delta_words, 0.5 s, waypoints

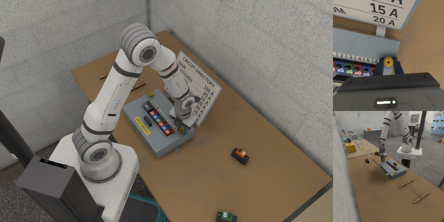R 49 1084 733, 0 100 0, 77 0 -63, 25. Base. Camera 2019, -2 79 61, 100 2 0

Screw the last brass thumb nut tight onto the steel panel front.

R down 2 away 1 cw 70 close 6 B500500500
